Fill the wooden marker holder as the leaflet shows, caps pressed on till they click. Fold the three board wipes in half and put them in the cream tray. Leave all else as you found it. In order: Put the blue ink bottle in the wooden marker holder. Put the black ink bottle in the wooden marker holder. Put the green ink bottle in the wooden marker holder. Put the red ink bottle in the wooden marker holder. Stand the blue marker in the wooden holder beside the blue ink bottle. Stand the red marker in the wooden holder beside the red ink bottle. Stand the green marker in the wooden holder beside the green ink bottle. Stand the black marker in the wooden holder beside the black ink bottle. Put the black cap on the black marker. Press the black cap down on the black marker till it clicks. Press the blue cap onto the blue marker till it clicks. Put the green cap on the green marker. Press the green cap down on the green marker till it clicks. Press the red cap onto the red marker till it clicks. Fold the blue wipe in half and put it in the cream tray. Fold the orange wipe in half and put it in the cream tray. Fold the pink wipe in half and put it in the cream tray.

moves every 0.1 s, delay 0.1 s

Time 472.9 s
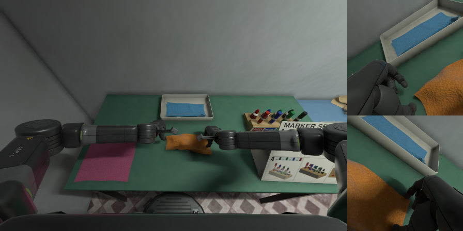C552 R547666337493600499501501600036t515511624i515582625m507543574r491540566l479539559e614579288 L489656340517599500496500400020t515478624i515429625m506456574r490460566l479461560e405588298 E500552

R500503498500500499500
hold
Rt500500501
R500502499i500503500
hold
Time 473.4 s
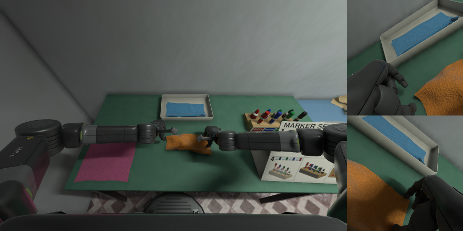C552 R547666337493600500501501600036t515512625i515582626m507543574r491540566l479539559e614579288 L489656340517599500496501400020t515478624i515429625m506456574r490460566l479461560e405588298 E500552

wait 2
Rt500504500i500497500
Rt501512499i501488499m500500498r500501498l500500498
Rt501520497i501480497m500500497r500500497
R500503499t502524496i502477496m500500497l501500497
Rt502527495i502481496m500500497r499500497
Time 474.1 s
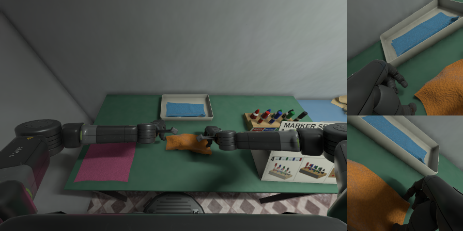C552 R547666337493600498501502600025t514516624i516569624m507543572r491540564l479539558e614579288 L489656340517599500496501400020t515478624i515429625m506456574r490460566l479461560e405588298 E500552

Rt502524495i501487497m500500497r499500497l501501498
Rt502519495i501490497m500500497l500500498
R500500500t501513497i500492498m500500497r500500497l500500498
R500501499t501512497i501491498m500500497l500500498
Rt501513496i501491497m500500497r500501497l500501498
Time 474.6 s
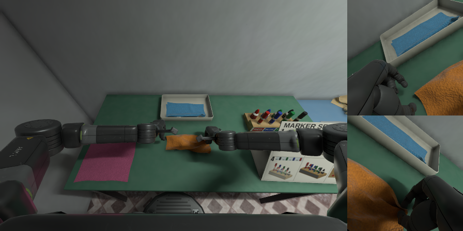C552 R547667337493600499501501600000t516537621i517555621m507544567r490540560l479540554e614579288 L489656340517599500496500400020t515478624i515429625m506456574r490460566l479461560e405588298 E500552

Rt502514495i502489496m500500497r500501497l500501498
R500502500t501515495i502487496l500501498
R500503500m500501498r500501498
Rt501516495i502487495r500501499l500501499
Rt502517494i503485494
R501502499t502518494r500502499
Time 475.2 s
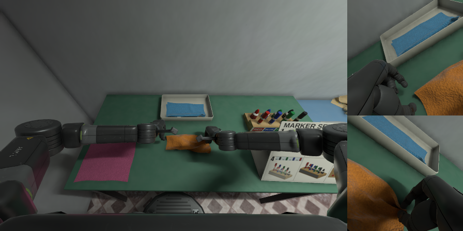C552 R547667337493600499501501600000t515538622i517554623m507544563r490541556l478541551e614579288 L489656340517599500496501400020t515478624i515429625m506456574r490460566l479461560e405588298 E500552

hold
Rt502518493i502484493
Rt502518493
hold
Rt502518493
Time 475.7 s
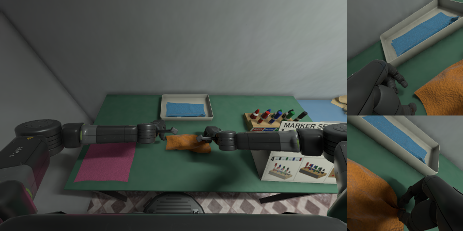C552 R547667337493600499501501600000t516539623i523553624m507545563r490543556l478542551e614579288 L489656340517599500496501400020t515478624i515429625m506456574r490460566l479461560e405588298 E500552

hold
hold
Rt502518493
hold
R501502500
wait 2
R500500500t501517494i496486494
Rt501516494i496487494
R501498501t502515494
R502496500t504515495
R501493500t504514495i502486495
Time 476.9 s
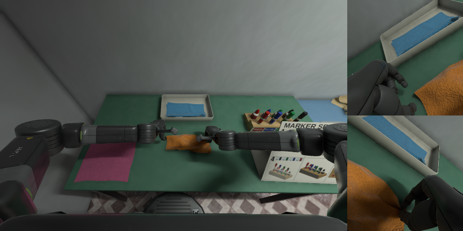C552 R547666337493600499501501600000t513541623i516554624m507545563r490543556l478542551e614579287 L489656340517599500496500400020t515478624i515429625m506456574r490460566l479461560e405588298 E500552

R500490500
R499489500
R499489500t504514495
R499490500
R500490500
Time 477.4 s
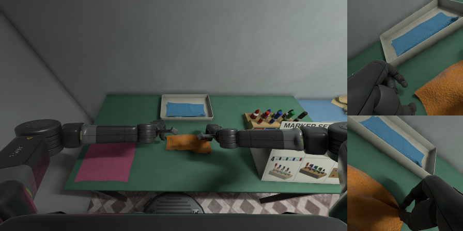C552 R547662338493600499501501600000t513540623i516553624m507545563r490543556l478542551e615577287 L489656340517599500496500400020t515478624i515429625m506456574r490460566l479461560e405588298 E500552

R500490500
R499490500
R499490500
R500490500
R500490500
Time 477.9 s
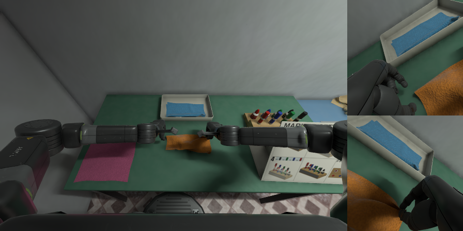C552 R547657338493600499501501600000t513540623i516553624m507545563r490543556l478542551e616575287 L489656340517599500496500400020t515478624i515429625m506456574r490460566l479461560e405588298 E500552

R500491500
R499494500
R499496500
hold
hold
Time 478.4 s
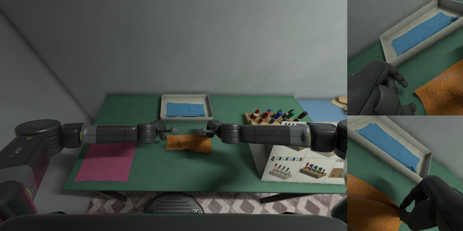C552 R547655338493600499501501600000t513540623i516553624m507545563r490543556l478542551e617574287 L489656340517599500496500400020t515478624i515429625m506456574r490460566l479461560e405588298 E500552

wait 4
R500498499
R500496500
R500493502e501493502
R501490503
R501488504
R501486504
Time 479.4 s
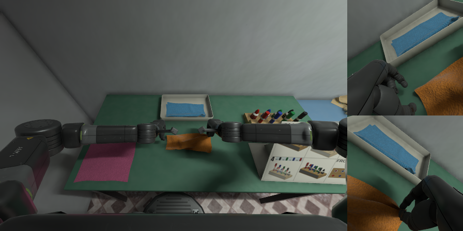C552 R547652339493600499501501600000t513540623i516553624m507545563r490543556l478542551e617571287 L489657340517599500496500400020t515478624i515429625m506456574r490460566l479461560e405588298 E500552

R500486504
R501485505
R501486505
R501486505
R501486505
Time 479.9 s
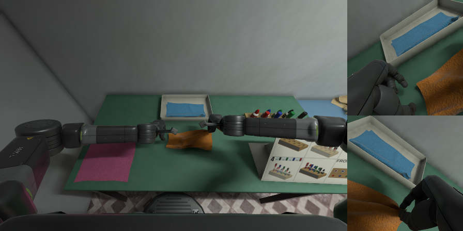C552 R548646342493600499501501600000t513540623i516553624m507545563r490543556l478542551e618568288 L489657340517599500496500400020t515478624i515429625m506456574r490460566l479461560e405588298 E500552

R501486505501500500500
R501486504
R501485505
R501485505e502490501
R501486505e502490501
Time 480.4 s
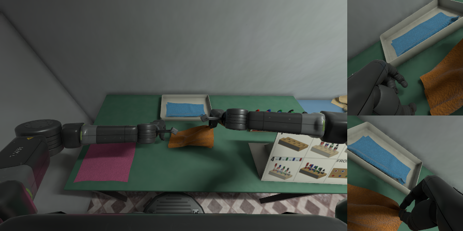C552 R548640345493600500501500600000t513540623i516553624m507545563r490543556l478542551e619565287 L489657340517599500496500400020t515478624i515429625m506456574r490460566l479461560e405588298 E500552

R501486505500499500500e501491501
R500486505e502492500
R500487504e501494500
R501488504e501494500
R501491502
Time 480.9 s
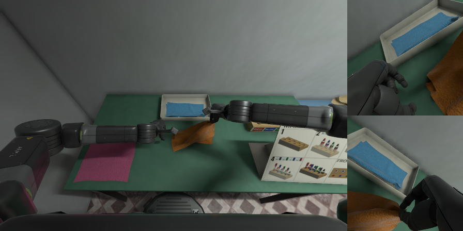C552 R549633347493600500500500600000t513540623i516553624m507545563r490543556l478542551e620561288 L489656340517599500496500400020t515478624i515429625m506456574r490460566l479461560e405588298 E500552

R500495501
hold
hold
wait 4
R500498499 L501498500500500499500t500497500i500503500
R500497499 L502498500
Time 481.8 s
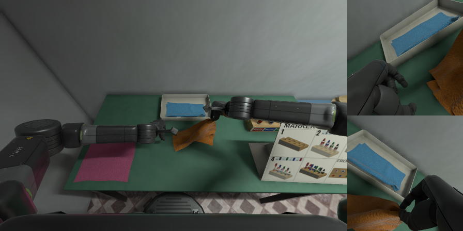C552 R549632348493600500500500600000t513540623i516553624m507545563r490543556l478542551e620560288 L489656340517599500496500400020t515478624i515429625m506456574r490460566l479461560e405588298 E500552

R500496499 L505498501500500499500t501491498i501509498m500500498r500500498l500499498
R499495499 L508498502500500498500t500499500i499500500m499500500r499500500l500499500
R499494499 L510498503t500493499i500506499m500500499r500500499l500500499
R499494499 L512498504500499498500t499502501i499498501m500500501r500500501l500500501
R500494499 L512497504500499498500t500496499i501505499
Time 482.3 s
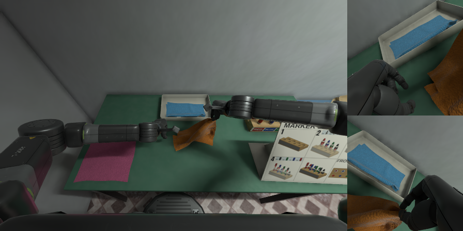C552 R549630348493600500500500600000t513540623i516553624m507545563r490543556l478542551e620559288 L493656341519598499496500400011t516471624i515435625m506457573r490460565l478461559e407589299 E500552

R499494499 L512497504500499497500t500503501i500498501
R499493499 L512497504
R499493499 L512498504500500497500i499497501
R499493499501501500500 L512497504
R499493500 L512497504500499497500e510500505
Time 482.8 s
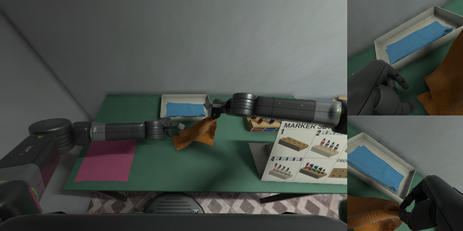C552 R549628348493600500500500600000t513540623i516553624m507545563r490543556l478542551e620558287 L499655344524597499497500400014t515473625i515433626m506457574r490460566l478461559e412590301 E500552

R499494500 L512497504
R500494500 L513498505501499497500
R500496499 L512498504
L512498504500500497500
R499498498 L512497504
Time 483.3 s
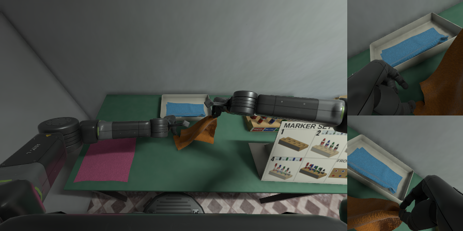C552 R549625348493600501501499600000t513540623i516553624m507545563r490543556l478542551e620558287 L505654346527596500498501400014t515474625i515433626m506457574r490460566l478461559e417591302 E500552

L512497504500499497500
L511497504
L509498503500499498500
L506498502
L504498501500500499500
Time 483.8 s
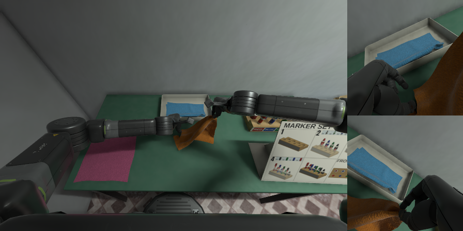C552 R549625348493600501501499600000t513540623i516553624m507545563r490543556l478542551e620558287 L511654349531595500499500400014t515474625i515433626m506457574r490460566l478461559e421592303 E500552

hold
hold
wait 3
L498499498
hold
hold
